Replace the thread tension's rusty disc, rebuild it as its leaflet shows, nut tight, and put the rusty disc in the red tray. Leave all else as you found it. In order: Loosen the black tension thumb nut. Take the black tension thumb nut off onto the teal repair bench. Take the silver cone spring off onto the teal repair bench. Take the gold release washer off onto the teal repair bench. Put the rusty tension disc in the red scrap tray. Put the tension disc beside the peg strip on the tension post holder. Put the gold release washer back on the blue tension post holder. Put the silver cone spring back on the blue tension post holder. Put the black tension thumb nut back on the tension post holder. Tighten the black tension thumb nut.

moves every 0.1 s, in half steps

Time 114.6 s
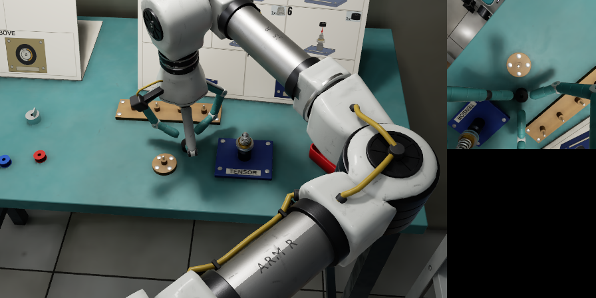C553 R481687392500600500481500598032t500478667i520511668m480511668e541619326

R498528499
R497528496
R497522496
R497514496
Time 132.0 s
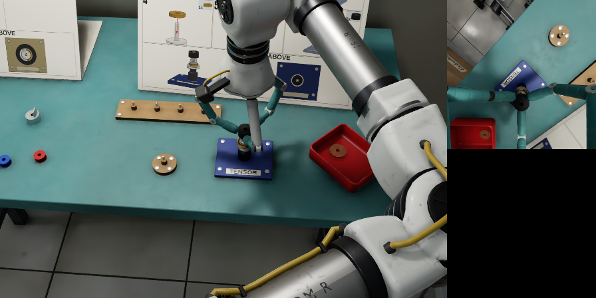C553 R507676385500600500479500598022t500483667i515509667m484509667e551616309

Rt500501500i499499500m501499500
Rt500504498i496497497m505497497
R499498497t500508496i493496495m509495495
hold
R499496497500508500500
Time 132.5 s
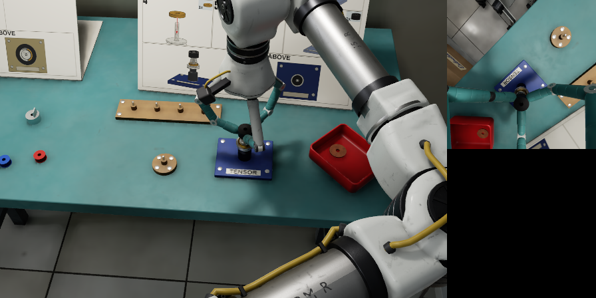C553 R507676385500600500478500597020t500484666i514508667m485508667e551616309

R499496497500546500500t500506497
R499496497500592500500
R499496497500626500500
R499496497500642500500i492496496
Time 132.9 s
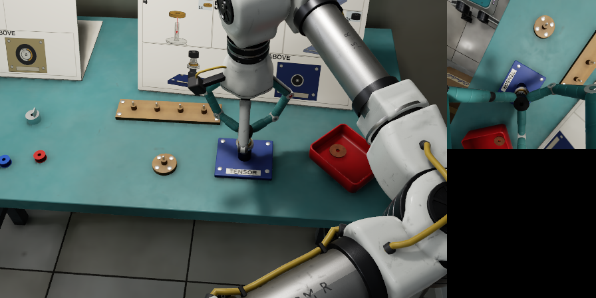C553 R507676385500600500517500599020t500484666i514508667m486509667e551617309

R499496497500644500500t500507496i491495495m508494495e501498498
R497496496500646500500t500508496i490494495m510493495
R497496496500646500500i489494494m510493494
R497496496500648500500
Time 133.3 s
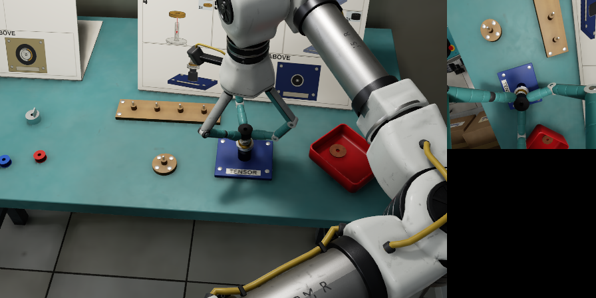C553 R507676385500600500584500555019t500484666i514508667m486508667e551616309

R497496496500646500500
R497496496500646500500e501498498
R497496496500646500500
R497496496500646500500
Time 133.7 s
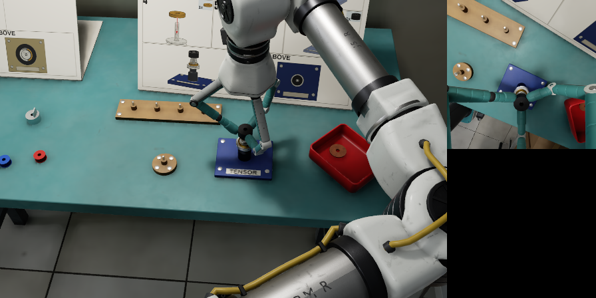C553 R507676385500600500597500475019t500484666i514508667m486508667e551616309

R497496496500648500500
R497496496501648498500
R497496496501646498500e502496496
R497496496501646498500
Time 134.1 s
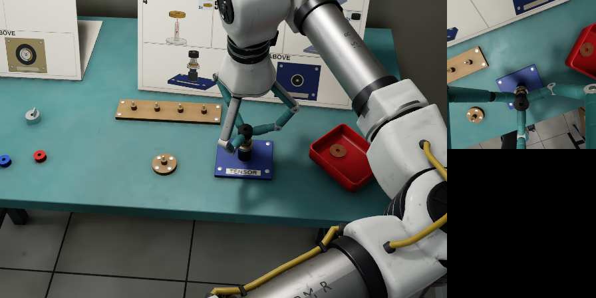C553 R507676385500600500546500411019t500484666i514508667m486508667e551616309

R497496496500646500500
R496496498500646500500
R496496498500646500500
R496496498501646498500
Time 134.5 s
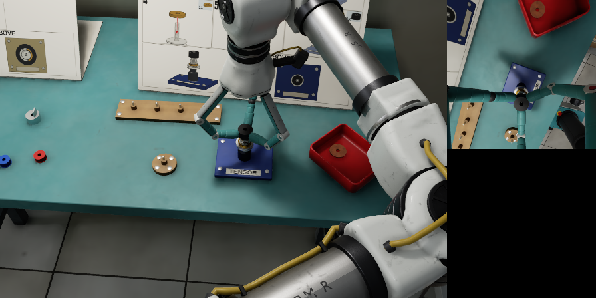C553 R507676385500600499466499406019t500484666i514508667m486508667e551616309

R496496498501648498500e501496498
R496496498501648498500
R496496498500646500500
R496498498500646500500
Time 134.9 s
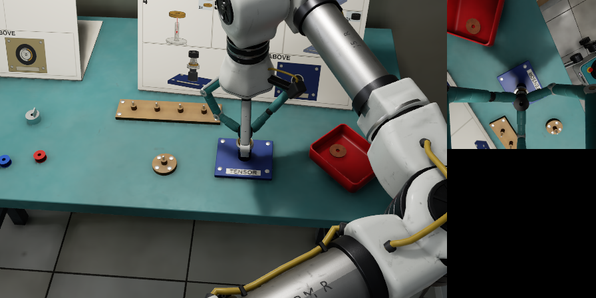C553 R507676385500600500407500463019t500484666i514508667m486508667e551616309

R496498498500646500500
R496496498500646500500
R496496498500646500500e501498498
R498496499500638500500t500506497i492496497m508496496
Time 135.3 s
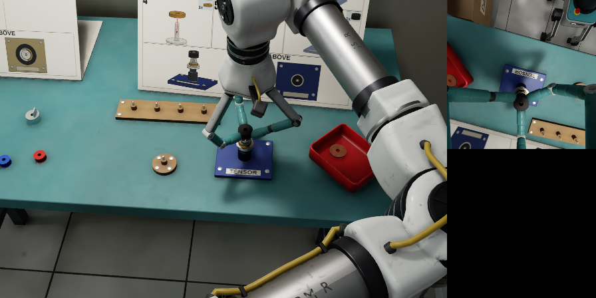C553 R507676385500600500410500543019t500484666i514508667m486508667e551616309

R498496499500598500500t500502499i497498499m503498499
R499498497500544500500t500499500i501500500m499500500
R499498497501470498500t500499500i501501500m499500500
R499498497501412498500t500499500i501501500m498501500
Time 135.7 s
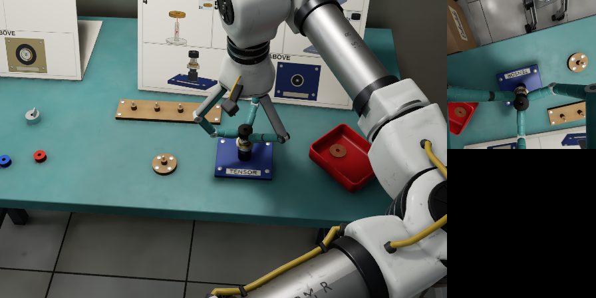C553 R507676385500600500431500572022t500482667i515508667m484509667e551616309

R499498497501374498500t500498500i502501500m498501500
R497498496500360500500t500497499i502501499e500498500
R497496496500356500500
R498496499500356500500t500499500i502501500m499501500
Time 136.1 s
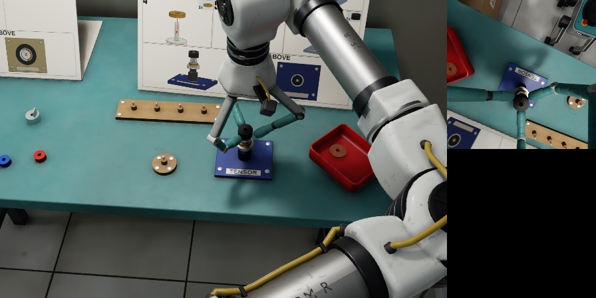C553 R507676385500600500400500507027t500479666i517510666m482509667e551616309

R498496499500354500500t500500501
R498498499501354498500
R499498497501354498500t500500501
R497498496501356498500e501498498
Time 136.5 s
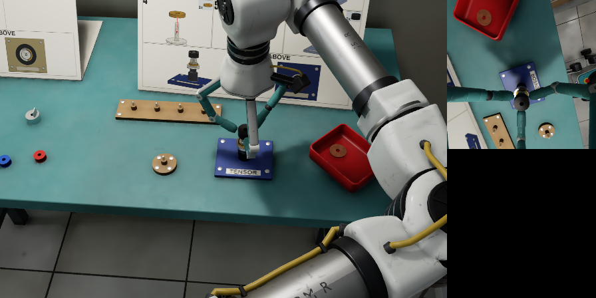C553 R507676385500600500427500431029t500479667i518510667m482510667e551616309

R497496496500356500500
R497496496500354500500
R499496497500354500500
R499498497500354500500
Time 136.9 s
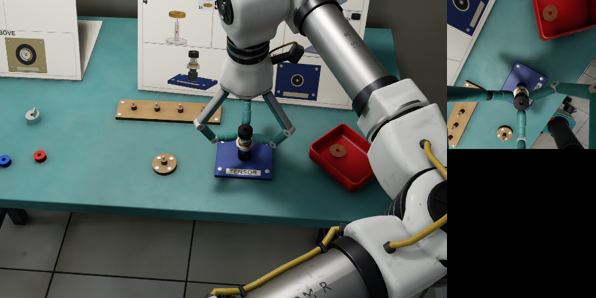C553 R507676385500600500501500400029t500479667i518510667m482510667e551616309

R498498499500356500500
R498498499500356500500e501498498
R498496499500356500500
R499496497500354500500
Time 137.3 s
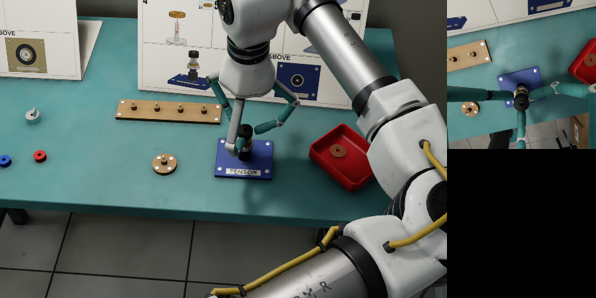C553 R507676385500600500574500433029t500479667i518510667m482510667e551616309

R497496496502354501500
R497498496500354500500
R498498499500356500500
R498496499500356500500e501498498
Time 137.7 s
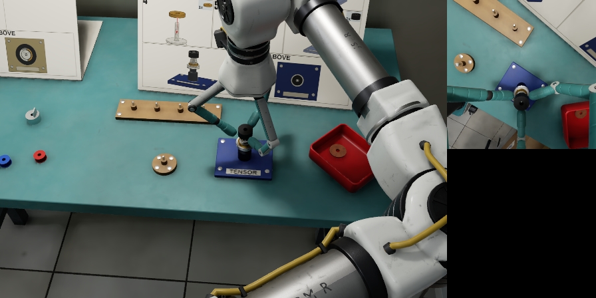C553 R507676385500600500600500509029t500479667i518510667m482510667e551617309

R498498499500354500500
R499496497502354501500
R497496496500354500500
R499498497500356500500
